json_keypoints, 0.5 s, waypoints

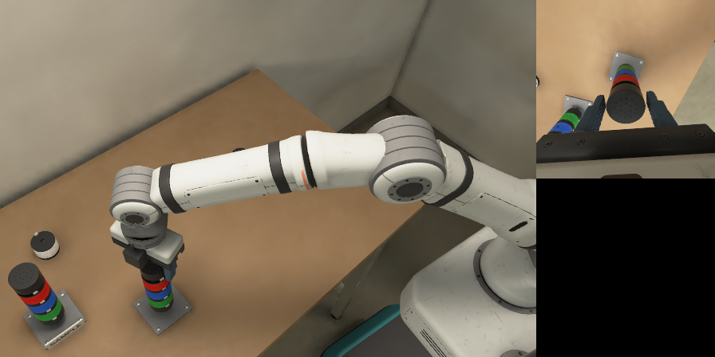R 430 604 199, 0 0 -100, -86 -51 0, 59. Camera 33 712 1009, 45 -39 -80, -56 -83 9
{"arm": {"points": [430.0, 604.6, 318.8, 464.5, 624.2, 198.8, 396.2, 584.1, 198.8]}}

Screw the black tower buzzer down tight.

{"arm": {"points": [429.8, 604.7, 318.5, 424.1, 643.7, 198.4, 436.6, 565.5, 198.5]}}
